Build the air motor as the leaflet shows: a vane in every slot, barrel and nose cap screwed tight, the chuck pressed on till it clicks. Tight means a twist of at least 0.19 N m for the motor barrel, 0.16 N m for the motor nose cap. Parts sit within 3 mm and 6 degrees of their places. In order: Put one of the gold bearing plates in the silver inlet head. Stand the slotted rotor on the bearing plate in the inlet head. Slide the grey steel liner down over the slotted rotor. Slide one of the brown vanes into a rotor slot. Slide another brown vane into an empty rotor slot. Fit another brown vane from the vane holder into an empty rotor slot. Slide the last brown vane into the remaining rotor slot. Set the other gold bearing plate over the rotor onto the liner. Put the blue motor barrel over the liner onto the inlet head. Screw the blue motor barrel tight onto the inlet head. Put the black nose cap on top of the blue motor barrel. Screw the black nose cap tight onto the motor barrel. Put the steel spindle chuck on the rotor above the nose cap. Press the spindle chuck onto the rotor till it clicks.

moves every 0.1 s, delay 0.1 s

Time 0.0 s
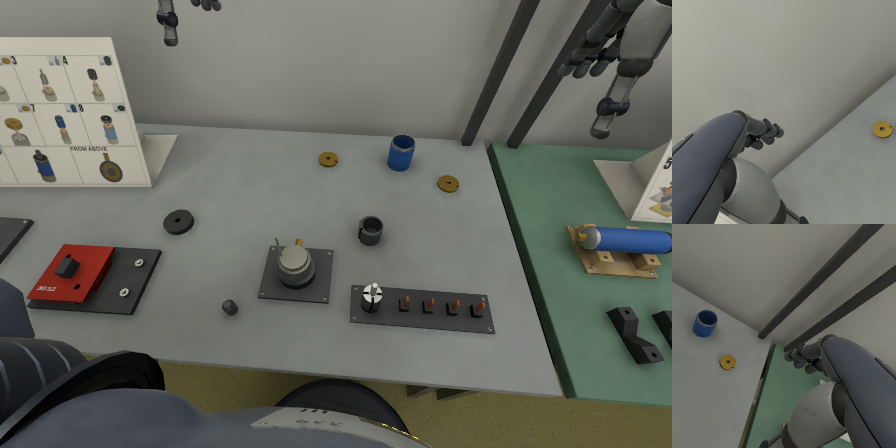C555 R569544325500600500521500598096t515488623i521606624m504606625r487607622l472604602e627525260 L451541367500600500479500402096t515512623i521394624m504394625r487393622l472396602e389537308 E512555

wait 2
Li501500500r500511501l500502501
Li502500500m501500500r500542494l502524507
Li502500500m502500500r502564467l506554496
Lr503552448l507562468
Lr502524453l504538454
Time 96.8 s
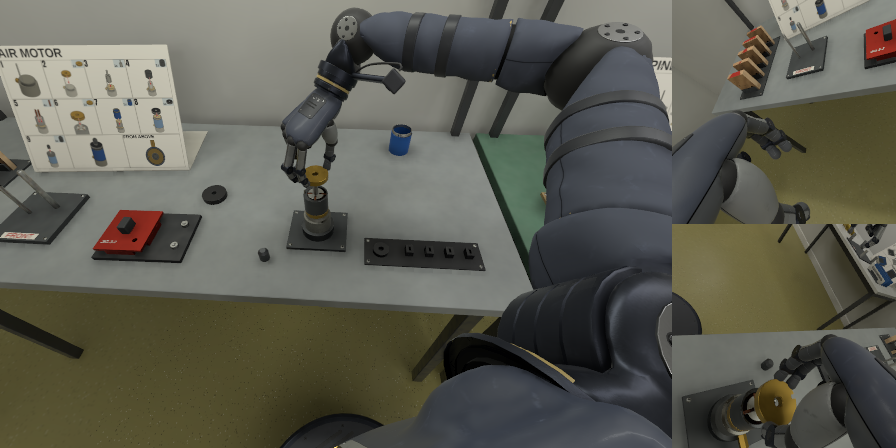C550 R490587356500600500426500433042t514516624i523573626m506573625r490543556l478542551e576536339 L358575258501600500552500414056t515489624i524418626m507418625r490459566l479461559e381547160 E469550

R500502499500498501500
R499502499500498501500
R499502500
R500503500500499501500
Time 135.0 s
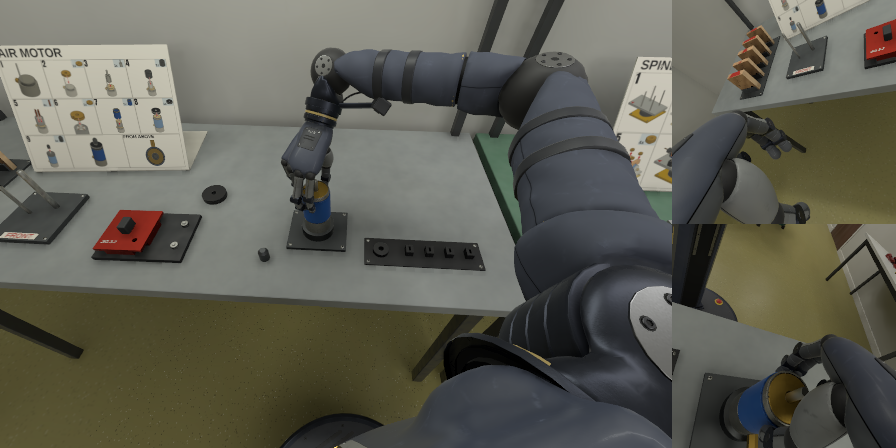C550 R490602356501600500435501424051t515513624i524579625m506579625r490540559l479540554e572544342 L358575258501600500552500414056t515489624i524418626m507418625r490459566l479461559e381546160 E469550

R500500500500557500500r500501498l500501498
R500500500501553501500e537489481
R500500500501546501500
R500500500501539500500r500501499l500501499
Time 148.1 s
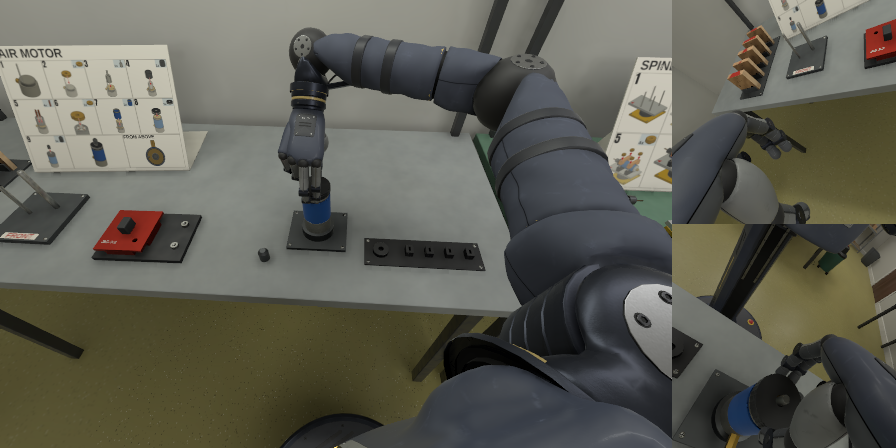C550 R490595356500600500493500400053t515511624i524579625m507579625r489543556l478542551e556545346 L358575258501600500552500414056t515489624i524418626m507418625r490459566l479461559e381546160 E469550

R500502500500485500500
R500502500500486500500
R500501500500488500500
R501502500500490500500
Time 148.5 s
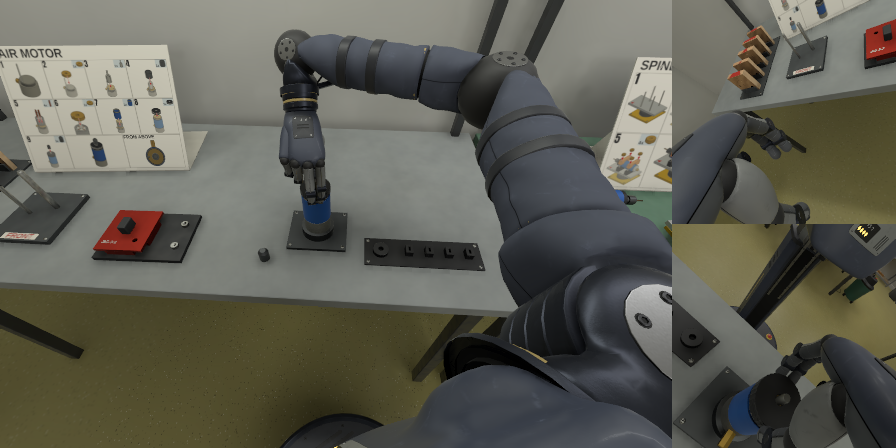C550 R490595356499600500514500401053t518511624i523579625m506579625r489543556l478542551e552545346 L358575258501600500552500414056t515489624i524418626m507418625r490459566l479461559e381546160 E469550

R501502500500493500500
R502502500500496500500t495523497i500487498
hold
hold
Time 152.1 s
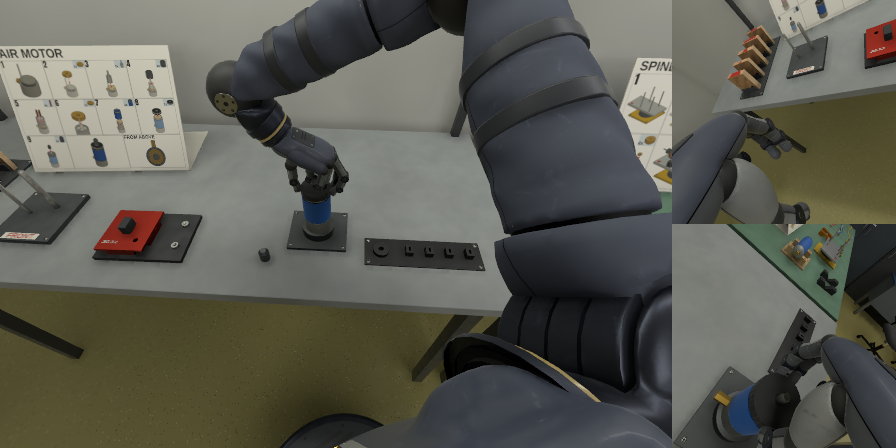C550 R491596356500600500600500498053t515511624i524579625m506579625r489543556l478542551e533513337 L358575258501600500552500414056t515489624i524418626m507418625r490459566l479461559e381547160 E469550

R499501499499499500500t501516499i498491499m500493499
R499501499499497500500t500505500i500498500m500498500
R500502499500496500500t500499500i500501500m500501500
R500502499500494500500t500498500i500502500m500502500
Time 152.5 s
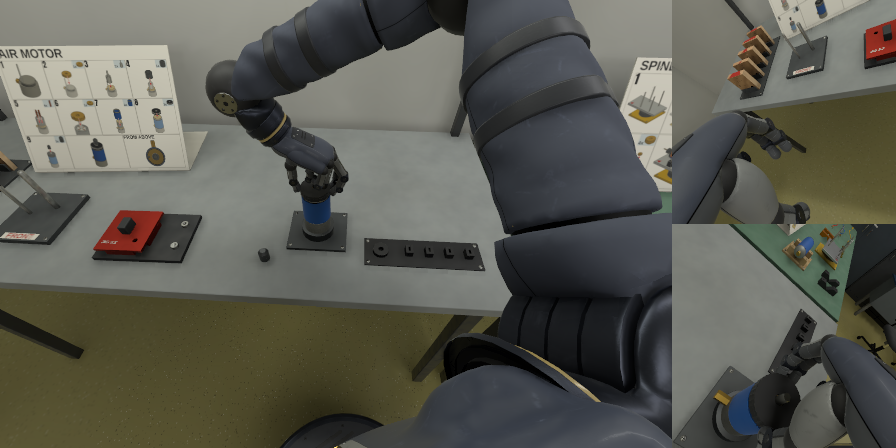C550 R491596356499600500600501501055t516510624i524580625m506580625r489543556l478542551e533513337 L358575258501600500552500414056t515489624i524418626m507418625r490459566l479461559e381546160 E469550

R500501500500483500500t499497500i500503500m500503500
R500500500500470500500t499497500i500505500m500505500
R500500500500456500500t499496500i500506500m500506500r500498503l500500503
R501500500499447500500t500498500r500498506l501498505e531501504
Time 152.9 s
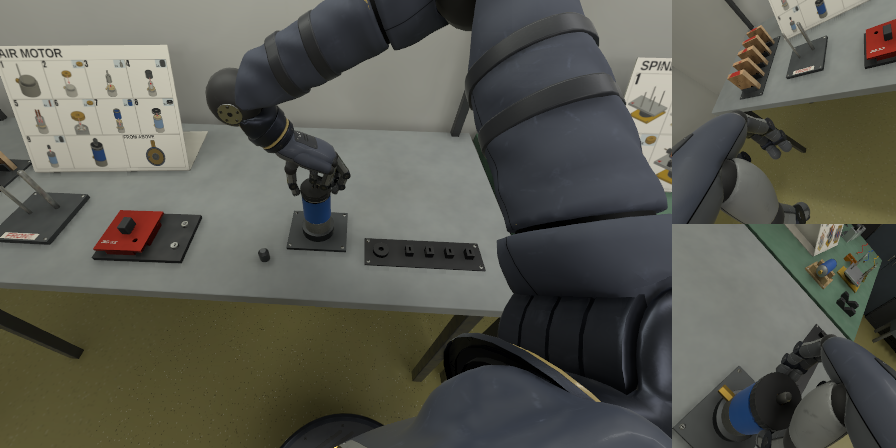C550 R491596356500600500594500533062t515507624i524584625m506584625r489543556l478542551e537511336 L358575258501600500552500414056t515489624i524418626m507418625r490459566l479461559e381546160 E469550

R500499500500443500500r500499504l501497505e544514509
R501500501500442500500t500501500r500500502l501498504e553521509
R500500502500442501500r500500502l500500503e558522504
R500500501500442501500l500500502e563525499
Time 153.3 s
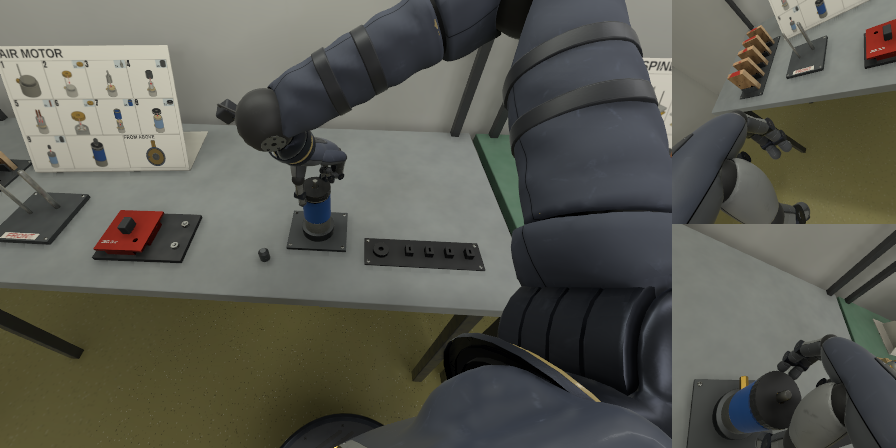C550 R491596356501600499537501593067t515506624i524587625m506587625r490541561l478539557e558518339 L358575258501600500552500414056t515489624i524418626m507418625r490459566l479461559e381546160 E469550

R500500500500442501500r500500502l500500502
R500500500500443501500r500500502e558520486
R500500501500448501500l501500501
R500499501500453501500r500500502l501500501
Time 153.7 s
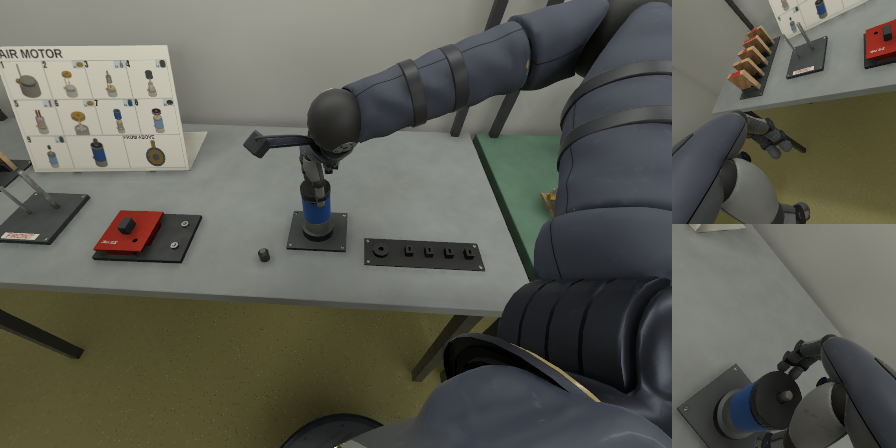C550 R490596356501600499455501589066t515506624i524587625m506587625r490541564l478539559e581527335 L358575258501600500552500414056t515489624i524418626m507418625r490459566l479461559e381547160 E469550

R500500501500458501500
R499500502500462501500e516506493
R499500502499464501500e507509498
R499499501500464501500e504519502
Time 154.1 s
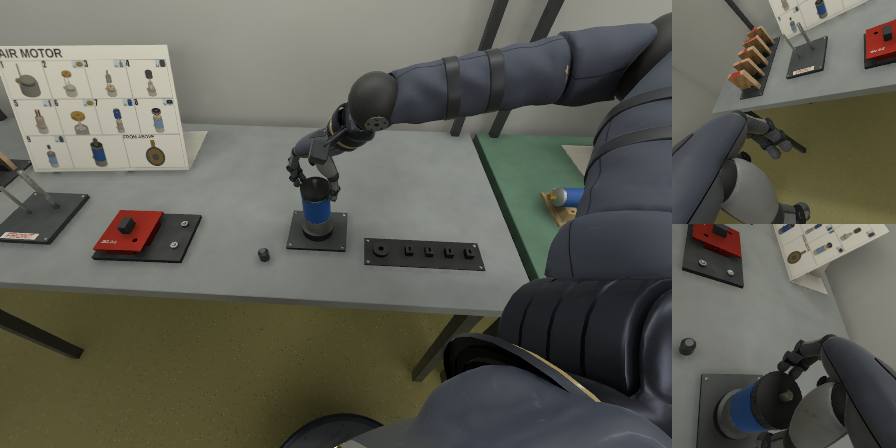C550 R490596356501600501412501547066t515506624i524587625m506587625r490541565l479539560e589531332 L358575258501600500552500414056t515489624i524418626m507418625r490459566l479461559e381546160 E469550

R500500501500463501500e501526505
R500501501500462500500
R500501500500461500500
R499500499500456500500
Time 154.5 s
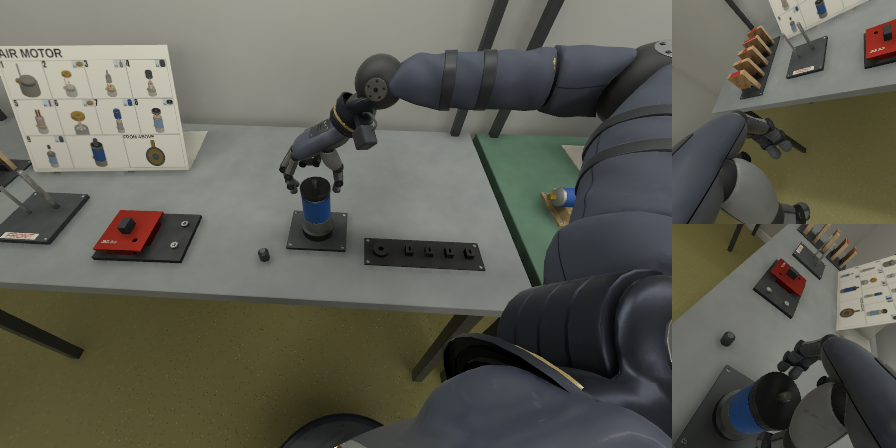C550 R490596356501600501400501494066t515506624i524587625m506587625r490541565l479539560e587539335 L358575258501600500552500414056t515489624i524418626m507418625r490459566l479461559e381546160 E469550

R499500499500451500500
R499500500499447500500e459503519
R499500500499444500500
R499500499500442500500
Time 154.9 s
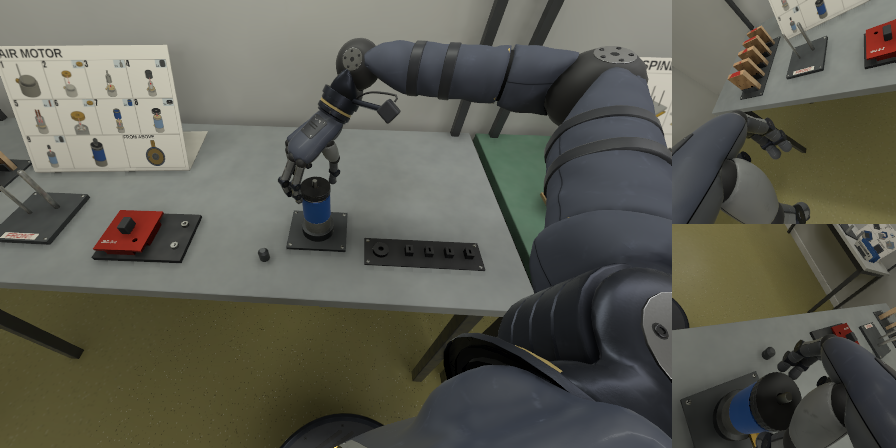C550 R490596356500600500430500428066t515506624i524587625m506587625r490541565l479539560e571542342 L358575258501600500552500414056t515489624i524418626m507418625r490459566l479461559e381546160 E469550

R500501498501441500500e448501513
R500500499501448499500
R500499500500458499500
R501500500500473499500e477497502
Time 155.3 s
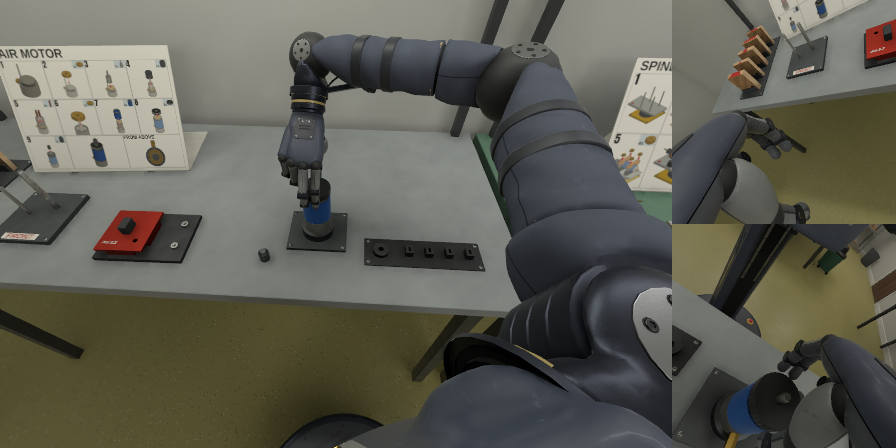C550 R490596356499600500503500400066t515506624i524587625m506587625r490541565l479539560e553543346 L358576258501600500552500414056t515489624i524418626m507418625r490459566l479461559e381546160 E469550

R501501501501489499500
R501500501
hold
Rt500502500i499498500m500498500
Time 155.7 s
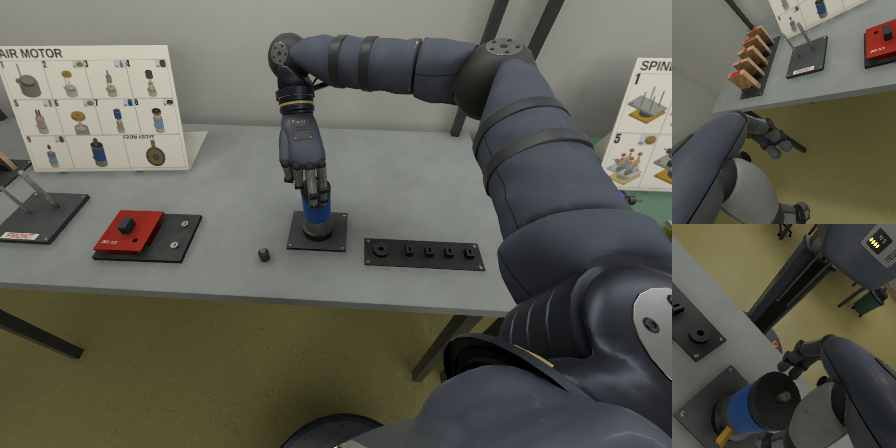C550 R490596356499600500519500402066t515506624i524587625m506587625r490541565l479539560e551542346 L358575258501600500552500414056t515489624i524418626m507418625r490459566l479461559e381546160 E469550

Rt500510500i499490500m500490500
Rt500504500i500498500m500498500
Rt499500500i500499500m500499500
Rt500499500i500501500m500495500
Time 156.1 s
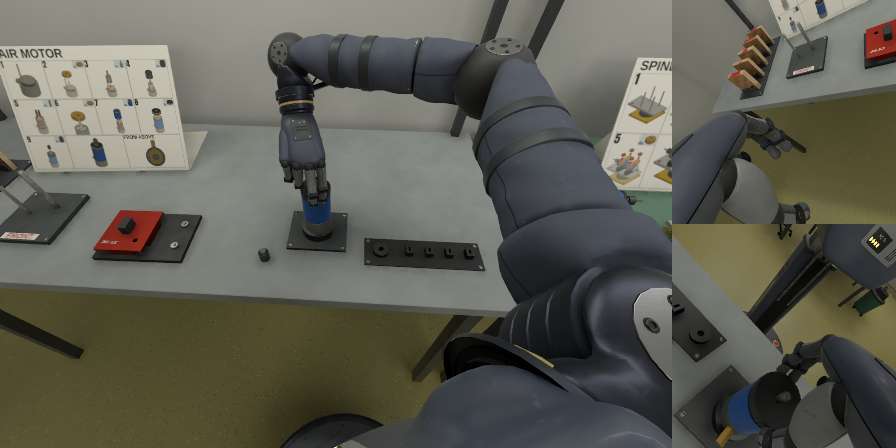C550 R490596356499600500519500402057t515510624i524583626m506582625r490541565l479539560e551541346 L358575258501600500552500414056t515489624i524418626m507418625r490459566l479461559e381546160 E469550

Rt500508500i500495500m500494500l500500499
Rt501517498i499491499m500491498r500500497l500500497
Rt501523497i499488499m500490498l501500497
Ri499490499m500490497
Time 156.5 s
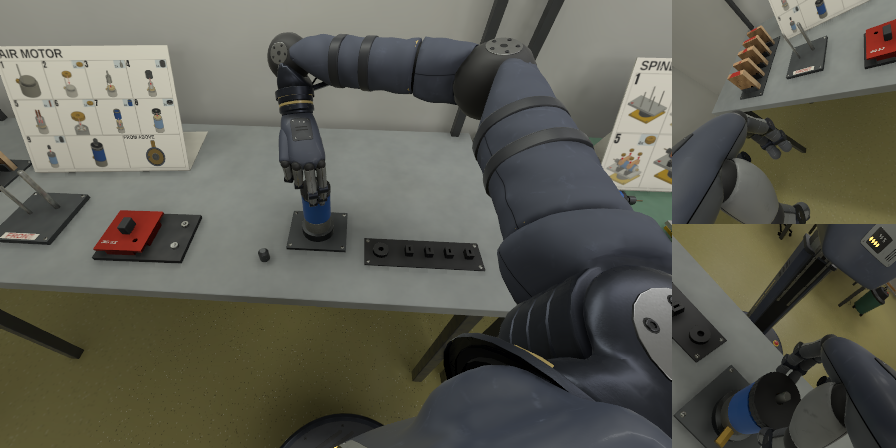C550 R490596356499600500519500402054t515512624i524581625m506580625r490541564l478539558e551541346 L358575258501600500552500414056t515489624i524418626m507418625r490459566l479461559e381546160 E469550

R500500500500510500500t502523497i499488499m500488498r500500497l501501497
R500499500500525500500
R501499500500540500500r500500497e532499496
R501500501500552500500t501523496r500501497l500500498
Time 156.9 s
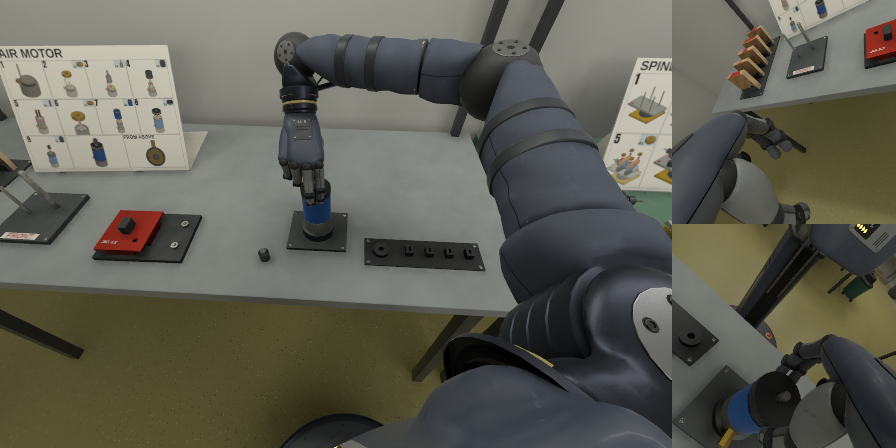C550 R490596356500600500494500400053t515512625i524580625m506579625r490541561l479540555e558542345 L358575258501600500552500414056t515489624i524418626m507418625r490459566l479461559e381547160 E469550

R501500501500558500500
R501500501500559500500m500489497r500501497l500500498e552498484
R501500501500557500500
R501500501501556500500e543493480
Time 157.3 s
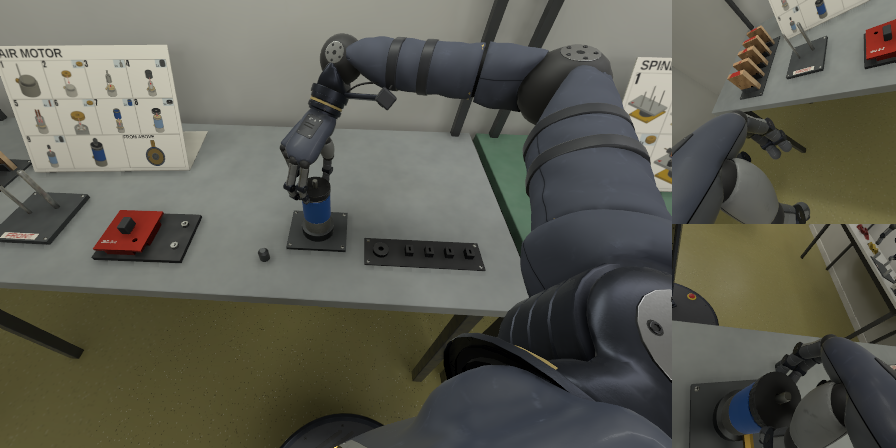C550 R490596356501600500422501438053t514512624i524580625m506579625r490541557l478540553e578541339 L358575258501600500552500414056t515489624i524418626m507418625r490459566l479461559e381546160 E469550

R501500500501551501500t503523496r500501499l500501499e534488481
R501499500501543501500
R501499500500538500500
R501500500500537500500
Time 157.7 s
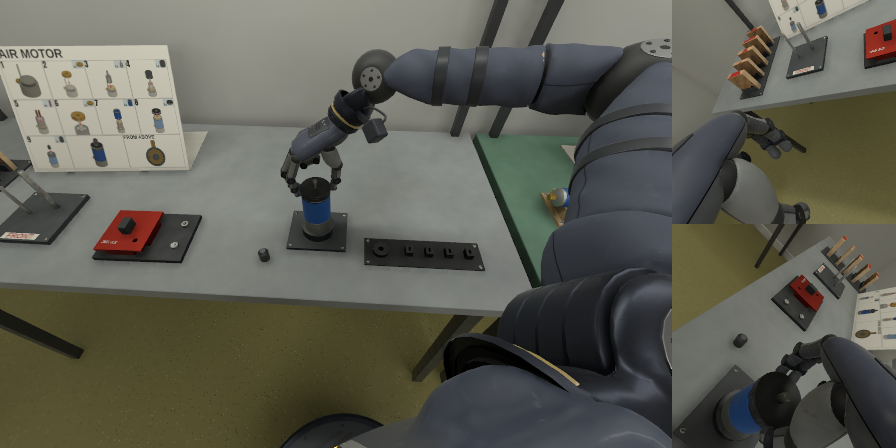C550 R490596357501600500400501503053t515512624i524580626m506579625r490542556l478541551e589537333 L358575258501600500552500414056t515489624i524418626m507418625r490459566l479461559e381546160 E469550

R501500499501537500500
R501499499500537500500e500502500
R500500499500538500500
R500500499500541499500
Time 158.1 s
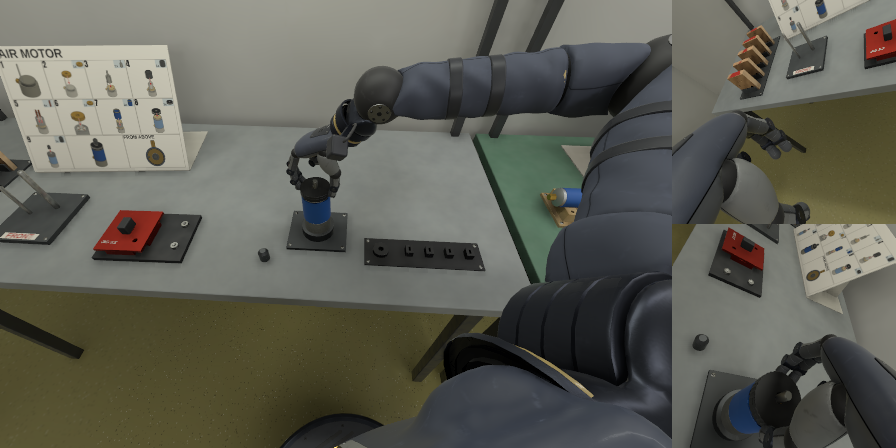C550 R490596357500600499416500555053t515512624i524581626m506579625r490542556l478541551e590536333 L358575258501600500552500414056t515489624i524418626m507418625r490459566l479461559e381546160 E469550

R500499499500544499500
R500500499500549499500
R500500499500555499500
R500500499500558499500
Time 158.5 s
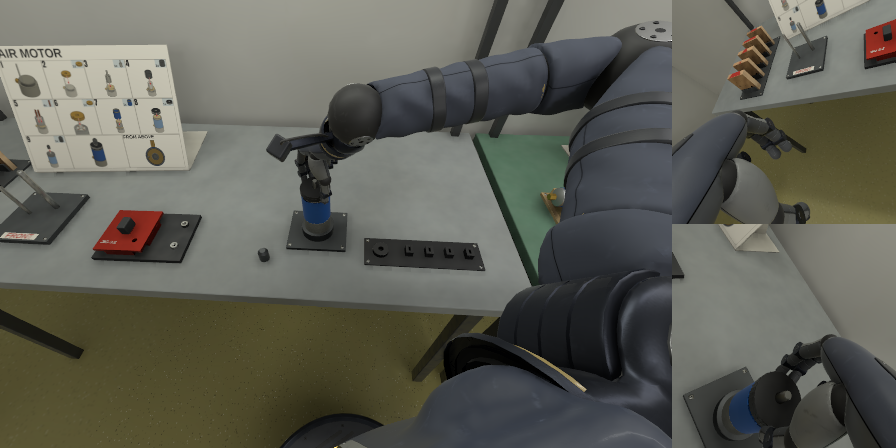C550 R491596356499600499470501595053t515512624i524581626m506579625r490542556l478541551e576533339 L358575258501600500552500414056t515489624i524418626m507418625r490459566l479461559e381546160 E469550

R500500499500559499500e440490515
R500500499500560498500e440489510
R500500499499560498500e444482503
R500500499499560499500e449475496
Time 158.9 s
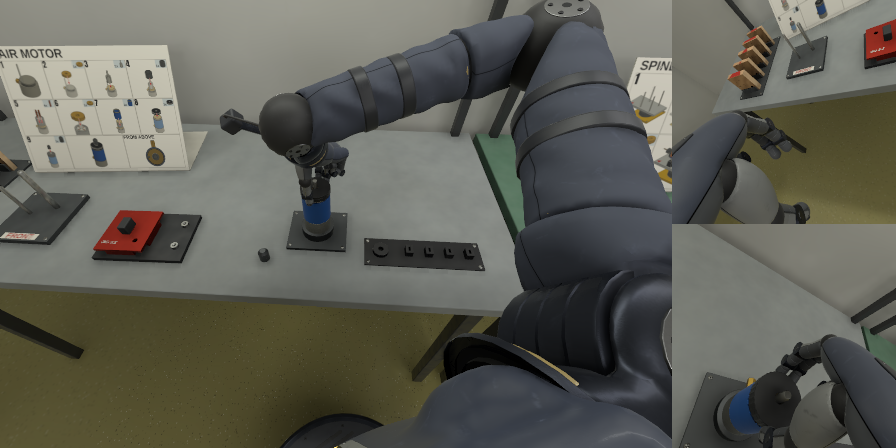C550 R491596356499600500554501584053t515512624i524580626m506579625r490542556l478541551e552528343 L358575258501600500552500414056t515489624i524418626m507418625r490459566l479461559e381546160 E469550

R500499499499560499500e455476493
R499499499499552499500e465482492
R499500500499539499500e476487493
R500500499499530499500e476477487
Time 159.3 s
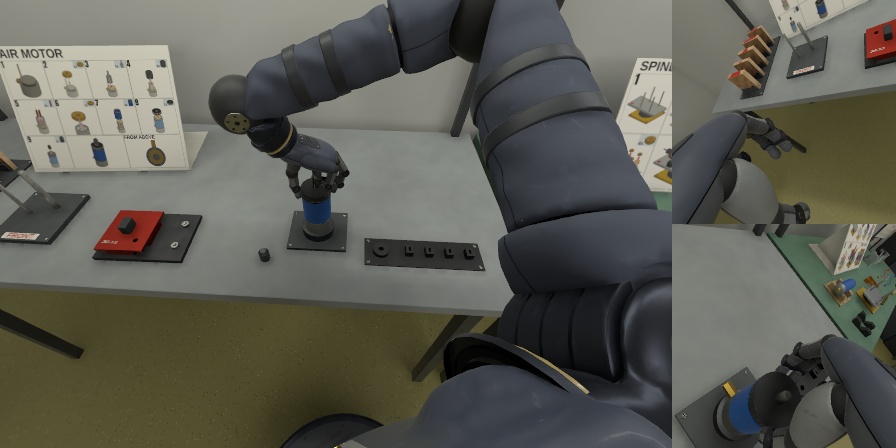C550 R491596356499600501598500521053t515512624i524580626m506579625r490542556l478541551e538519340 L358575258501600500552500414056t515489624i524418626m507418625r490459566l479461559e381546160 E469550

R500499500499519500500e479475486
hold
hold
hold
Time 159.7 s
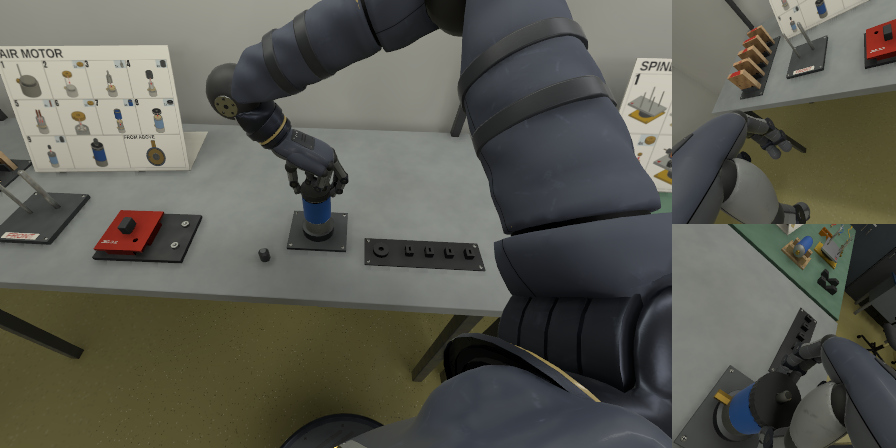C550 R491596356500600500600500498053t515512624i524580626m506579625r490542556l478541551e533513337 L358576258501600500552500414056t515489624i524418626m507418625r490459566l479461559e381546160 E469550

hold
R500499500500499500500t503520498i499491499m500490498
R500499500500497500500t501508500i499496500m500496500
R500499500500496500500t500499500i500501500m500501500
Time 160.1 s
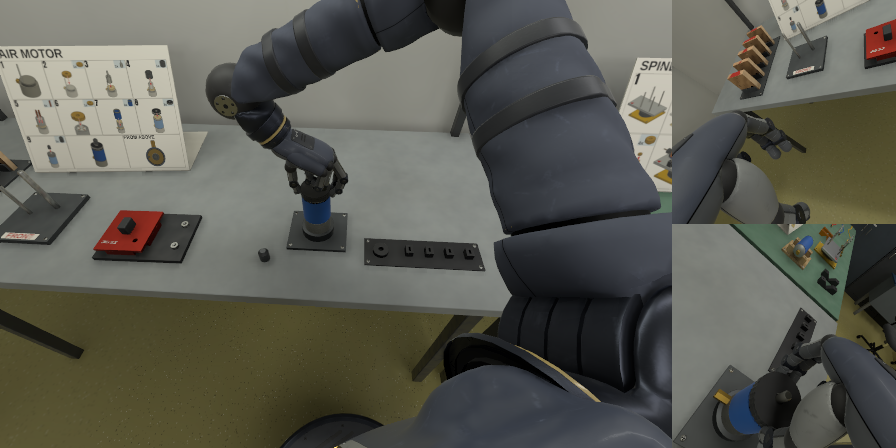C550 R490596356500600500600500500053t515512624i524580626m506579625r490542556l478541551e532513337 L358575258501600500552500414056t515489624i524418626m507418625r490459566l479461559e381546160 E469550

R500500500500494500500t499498500i500502500m500502500
R500500500500484500500t499497500i500503500m500503500
R501500500500471500500t500497500i500504500m500504500e509491496
R501500500500456500500t500495500i500505500m500507500r500499502l500499502e519492498
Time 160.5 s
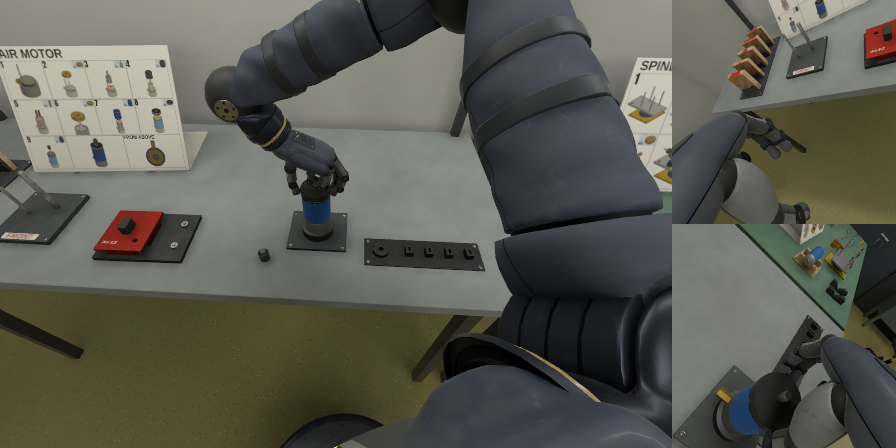C550 R490596356500600500598500518059t515509625i524583626m506582626r490542556l478541551e534511336 L358576258501600500552500414056t515489624i524418626m507418625r490459566l479461559e381547160 E469550

R501500500499446500500t500497500m500505500r500498506l501498505e535505506
R501500501499443500500t500499500e547516511
R501500502500443501500e553519508
R500500501500442501500r500500502l500500502e558522504
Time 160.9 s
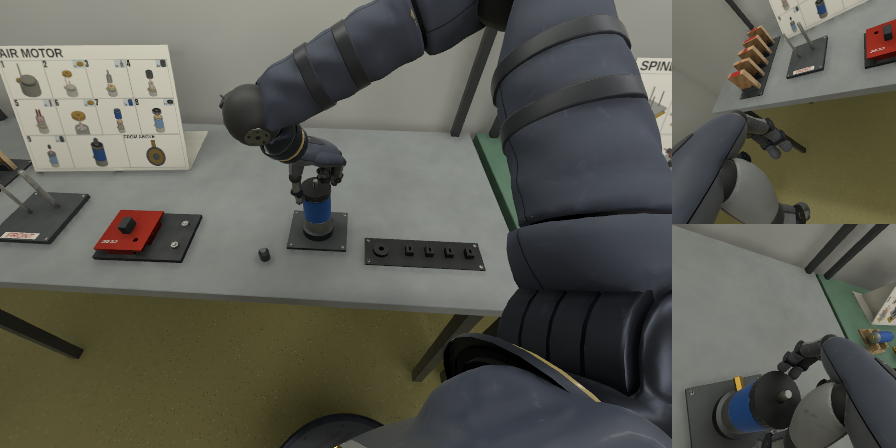C550 R491596356500600499557501582067t515505625i524587626m506587626r490540562l479539556e552516339 L358575258501600500552500414056t515489624i524418626m507418625r490459566l479461559e381547160 E469550

R500500500500442501500r500500502l500500502
R500500500500442501500r500500502
R500500500501443501500r500500502l500500502
R500500501501448501500r500500502
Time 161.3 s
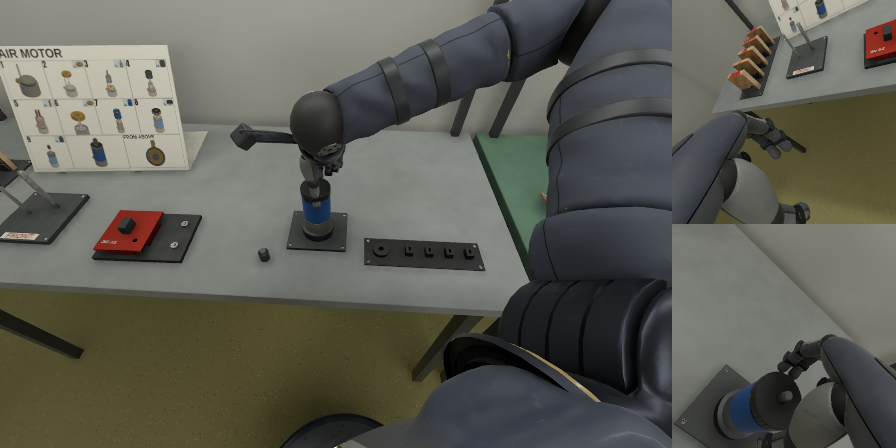C550 R490596356501600499474501597067t515506625i524587626m506587626r490540564l478539558e577525336 L358575258501600500552500414056t515489624i524418626m507418625r490459566l479461559e381546160 E469550

R500500501500453501500r500500502e535512486
R500500501499457500500
R499500501500462501500
R499500501500465501500e511517498
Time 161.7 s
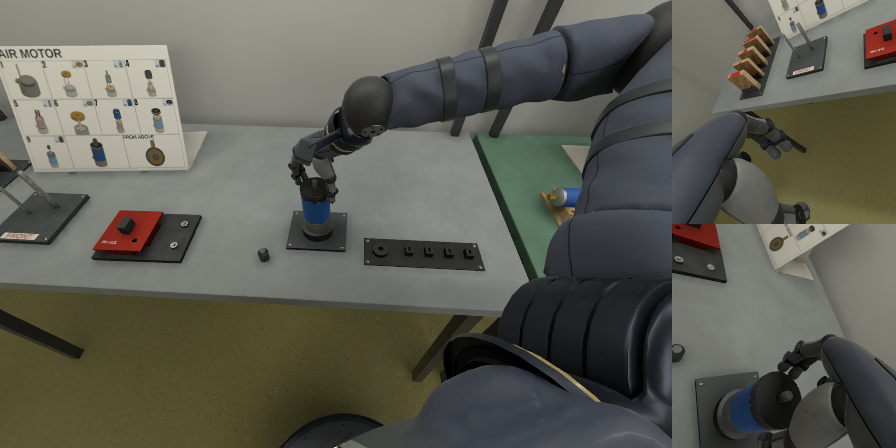C550 R490596356501600500418501558067t515506625i524587626m506587626r490540566l478539559e588530332 L358575258501600500552500414056t515489624i524418626m507418625r490459566l479461559e381546160 E469550

R500500502499465501500e505526503
R500501502499463500500
R500501501500462500500
R499500500500460500500
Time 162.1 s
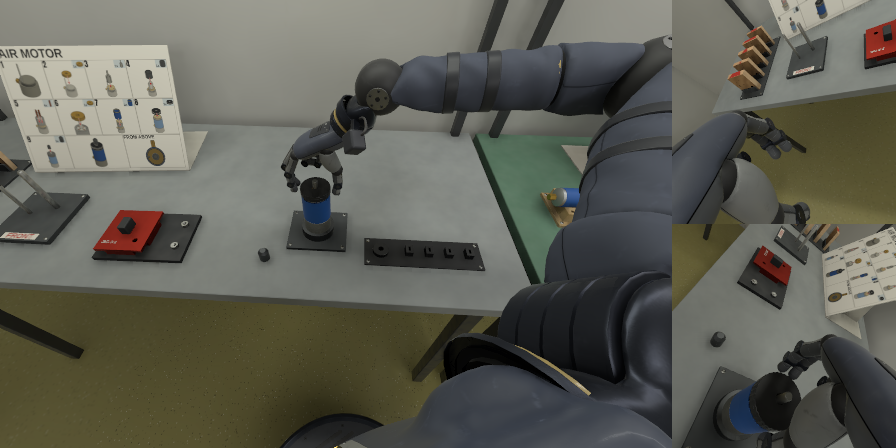C550 R490596356501600500400501508067t515506625i524587626m506587626r490540566l478539559e588538333 L358575258501600500552500414056t515489624i524418626m507418625r490459566l479461559e381546160 E469550

R499500499500456500500
R499500499500451500500
R499500500499447500500
R499500500499444500500e453502518
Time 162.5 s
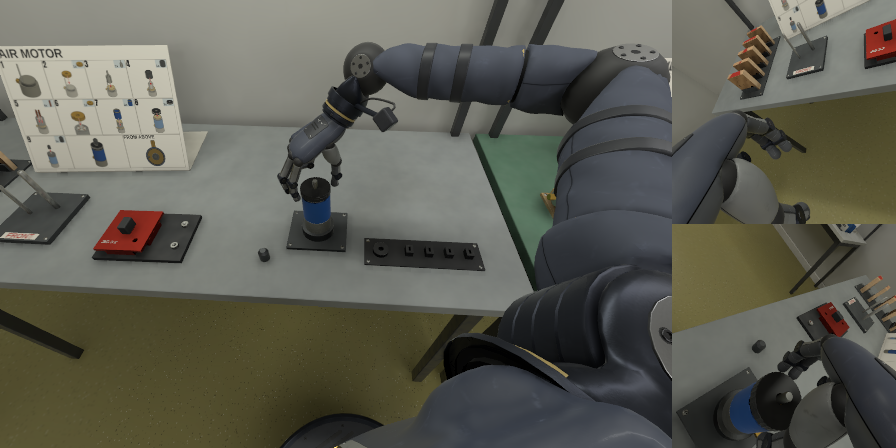C550 R490596356501600501417501444067t515506625i524587626m506587626r490540566l478539559e576542340 L358575258501600500552500414056t515489624i524418626m507418625r490459566l479461559e381546160 E469550

R499500499500442500500
R500500498501441500500e449498512
R501501499500448499500
R501500500500458499500
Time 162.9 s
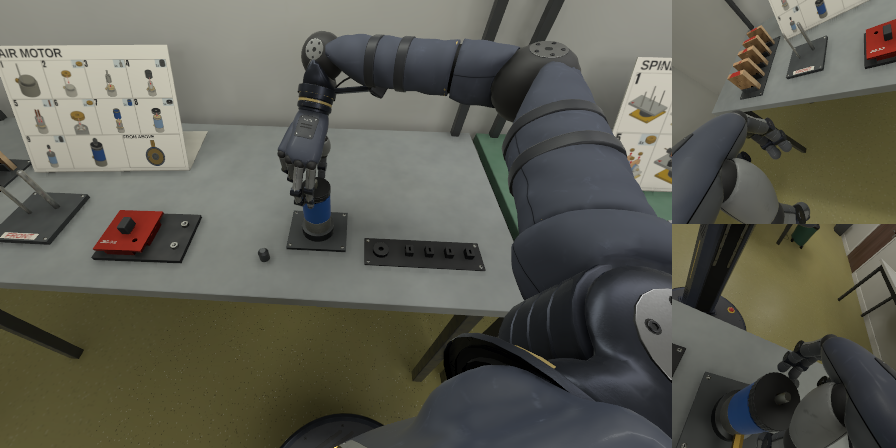C550 R490596356499600500487500401067t515506625i524587626m506587626r490540566l478539559e556542346 L358575258501600500552500414056t515489624i524418626m507418625r490459566l479461559e381546160 E469550

R501500500501473499500
R501500500501489499500
hold
hold
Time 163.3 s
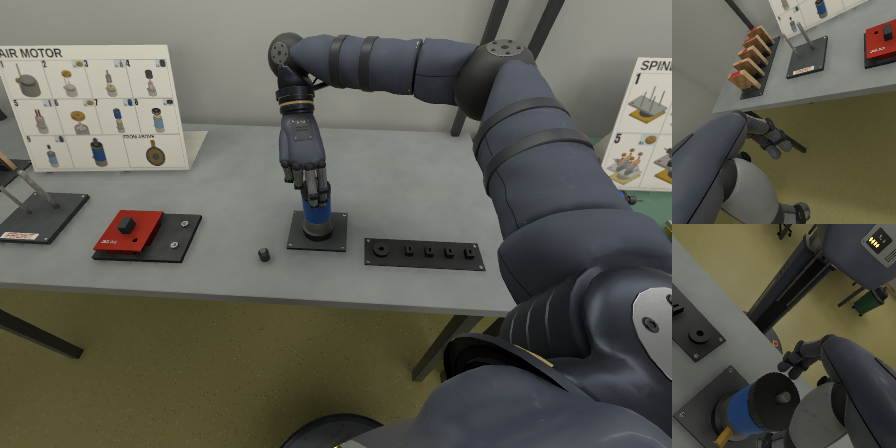C550 R490596356499600500519500402067t515506625i524587626m506587626r490540566l478539559e551542346 L358575258501600500552500414056t515489624i524418626m507418625r490459566l479461559e381546160 E469550

Rt500501500m500498500
Rt500509500i500491500m500490500
Rt500511500i500489500m500489500
Rm500495500
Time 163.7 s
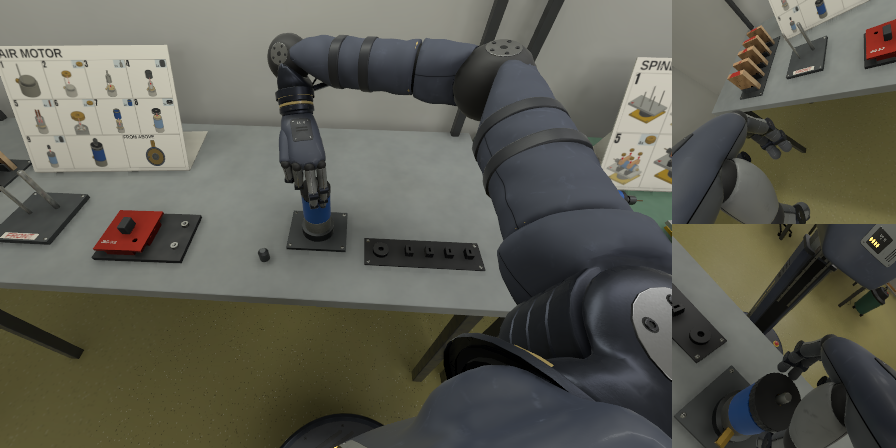C550 R490596356500600500519500402058t515509625i524583626m506582626r490540566l478539559e551542346 L358575258501600500552500414056t515489624i524418626m507418625r490459566l479461559e381546160 E469550

Rt501500500i500500499
Rt501508499i499497499m500495498r500500499l501500499
Rt501517498i499492499m500491498r500500497l501500497
Rt502523497i499489499m500489497
Rr500500497
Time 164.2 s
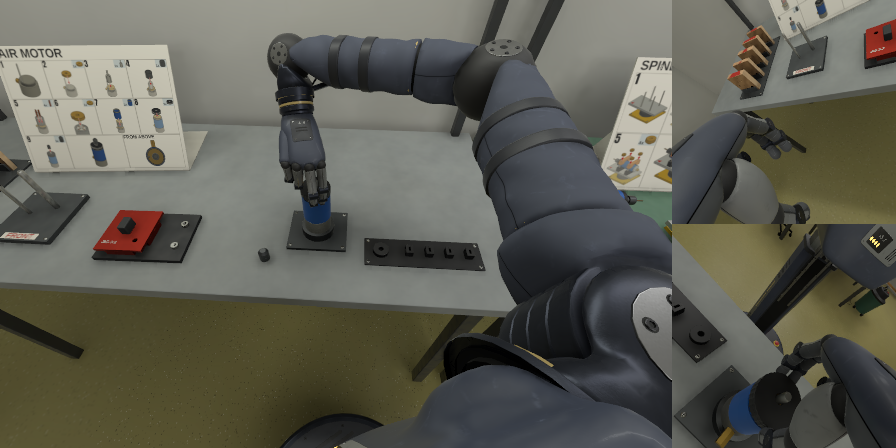C550 R490596356500600500519500402053t515511624i524580625m506579625r490540564l479539557e551542346 L358575258501600500552500414056t515489624i524418626m507418625r490459566l479461559e381546160 E469550

R500499500500510500500t502523497i499488499m500488498r500500497l501500498
R500499501500525500500l501501498e518498498
R500500501500540500500r500500497l501501498
R501500501501552500500m499488497r500500497l500500498e545499492
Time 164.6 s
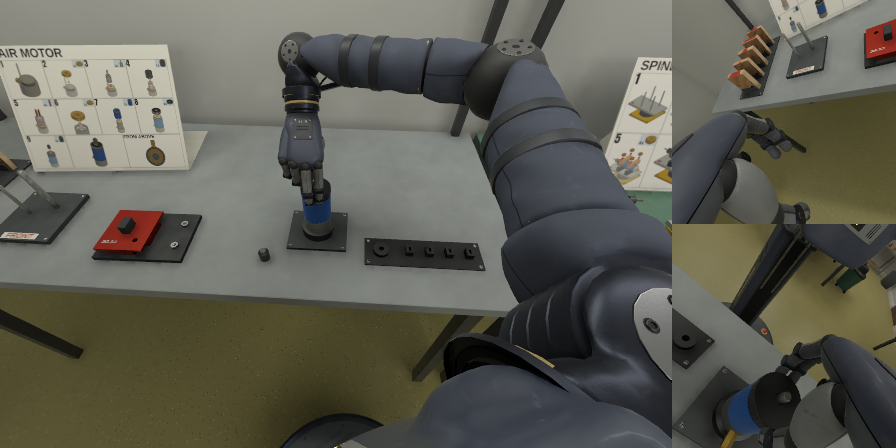C550 R490596356500600500486500401053t515511624i524579626m506579626r490540561l480540555e558542345 L358575258501600500552500414056t515489624i524418626m507418625r490459566l479461559e381546160 E469550

R501500502500558500500
R501500502500559501500r500501497l500500498e552497484
R501500502500558501500
R502500501501556500500e543493480
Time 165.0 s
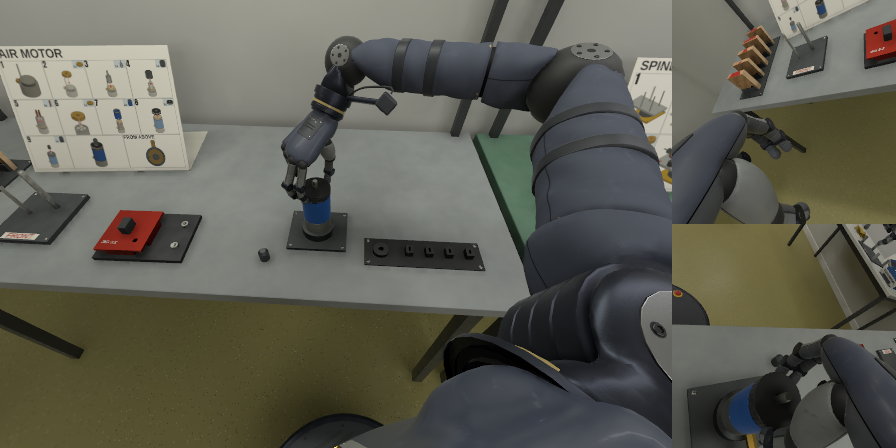C550 R490596356501600500416501446053t514511625i524580626m505579625r491541557l479540552e578541339 L358575258501600500552500414056t515489624i524418626m507418625r490459566l479461559e381546160 E469550

R502499501500551501500r499501499l500501499e534488481
R501499500500544501500
R501500500500539500500
R501500500501537500500m501488497r500501499l500501499
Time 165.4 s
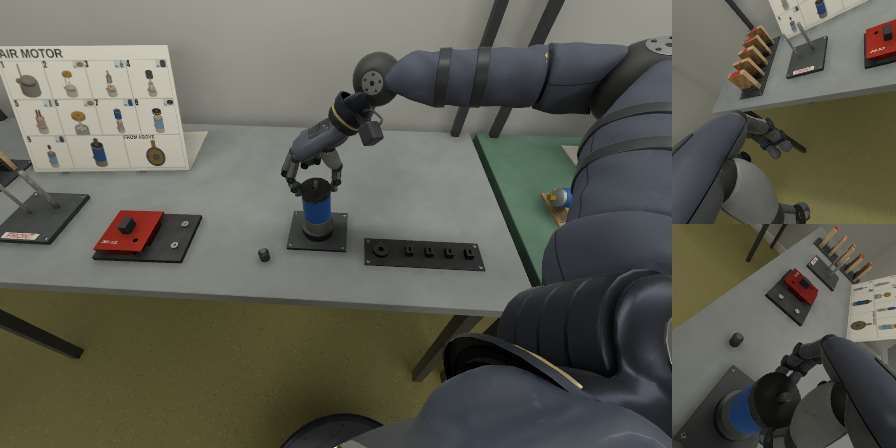C550 R490596357501600499401501510053t514512625i524580626m505579625r490542557l479541551e589536333 L358575258501600500552500414056t515489624i524418626m507418625r490459566l479461559e381546160 E469550

R501500500501536500500
R501500499501536500500e501502500
R501500499500537500500
R501500499500541500500
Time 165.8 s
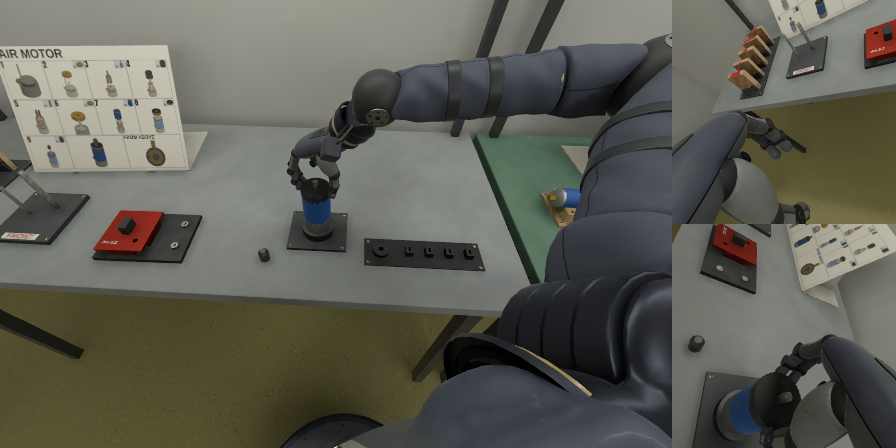C550 R490597357500600499420501560053t514512625i524580626m506579625r490542556l478542551e589536333 L358576258501600500552500414056t515489624i524418626m507418625r490459566l479461559e381546159 E469550

R501500499500544499500
R501500499501548499500
R501500499501554499500
R500500499500558499500
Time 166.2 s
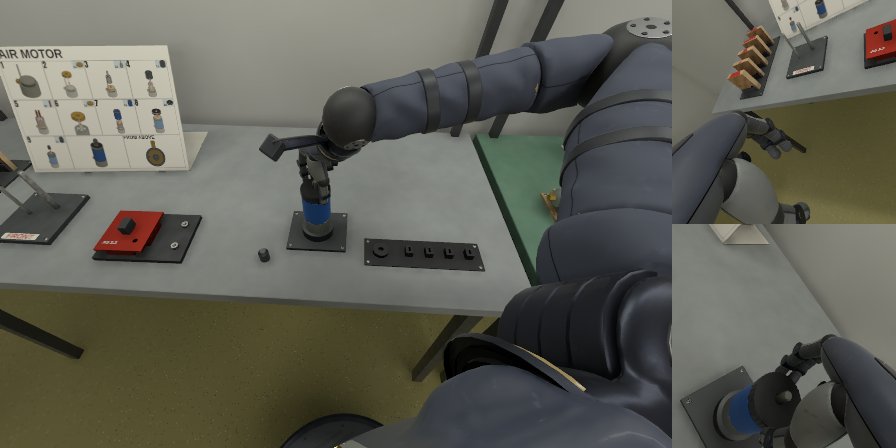C550 R491597357499600499479501598053t514511625i524580626m507579625r490542556l478542551e576533339 L358576258501600500552500414056t515489624i524418626m507418625r490459566l479461559e381546160 E469550

R500500499500559499500e440489515
R500500498500559499500
R499500498500559499500e445486504
R499500499500560498500e447475497
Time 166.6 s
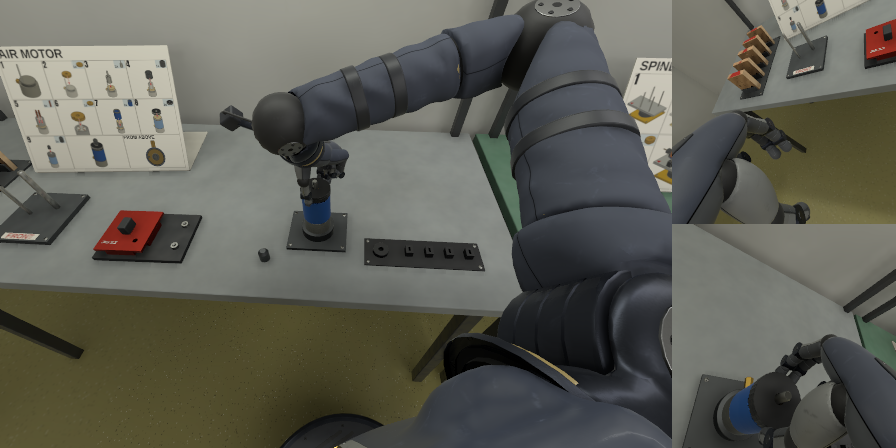C550 R491597356498600499561502579053t514511625i524579626m507579625r490542556l478542551e553528343 L358575258501600500552500414056t515489624i524418626m507418625r490459566l479461559e381546160 E469550

R499500499500560498500t504523496r500501500e454475493
R499499499500553499500e465484493
R499499500500540500500e477491495
R499500500499530500500e476477488
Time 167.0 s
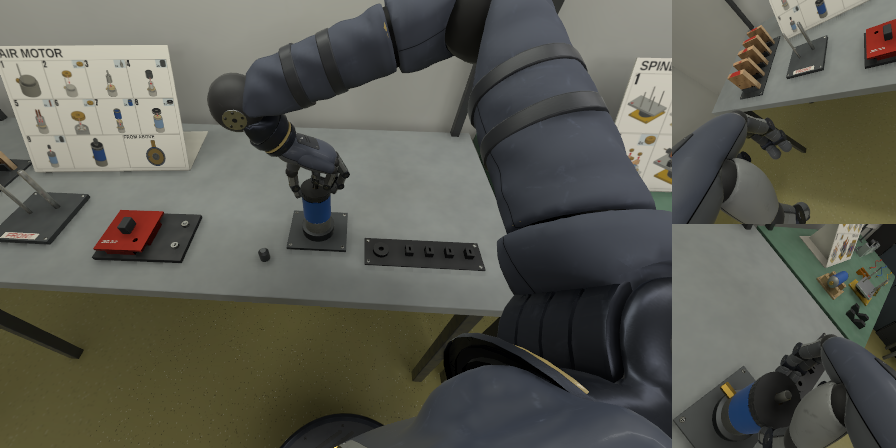C550 R491596356500600500599500516053t515511624i524579626m507579625r490543556l478542551e538521341 L358575258501600500552500414056t515489624i524418626m507418625r490459566l479461559e381546160 E469550

R499500500500520500500e476470483
R499499501
R500499501500502500500
hold
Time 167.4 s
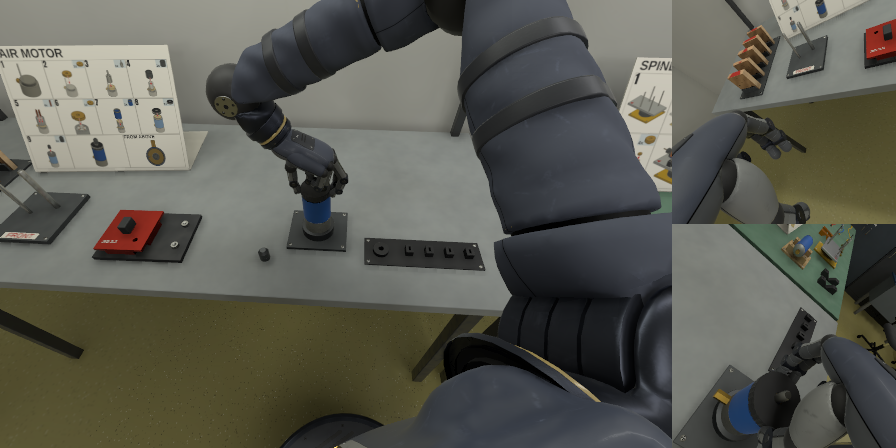C550 R491596356500600500600500498053t516512624i524580626m507579625r490543556l478542551e533513337 L358575258501600500552500414056t515489624i524418626m507418625r490459566l479461559e381547160 E469550

Rt502522497m499489497
R500499501500499500500t501511499i499495499m500495499
R499499501500498500500t501500500i500501500m501500500
R500499500500497500500t500499500i500502500m501502500
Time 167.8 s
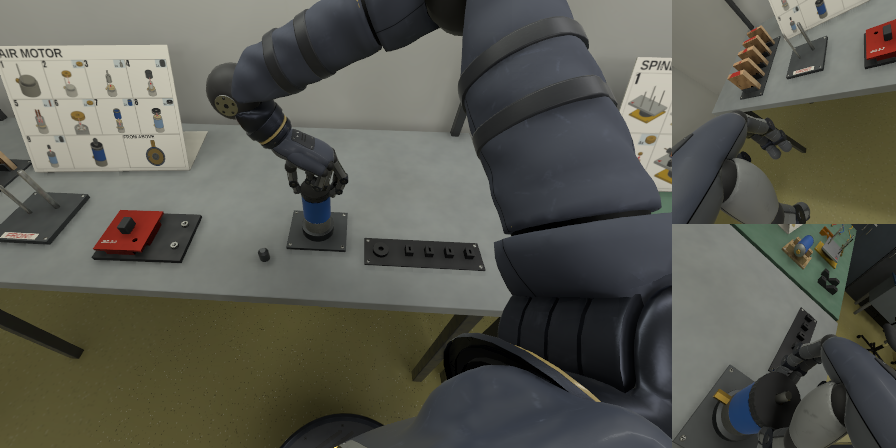C550 R490596356500600500600500499055t515511624i524581626m506580625r490543556l478542551e532513337 L358575258501600500552500414056t515489624i524418626m507418625r490459566l479461559e381547160 E469550

R500500500500496500500t500497500i500503500m500502500
R500500501500488500500t500497500i500503500m500503500
R500500500500475500500t500495500i500506500m500507500r500499502l500499502e505492497
R501500500500461500500t500497500i500504500m500506500r500497504l500499503
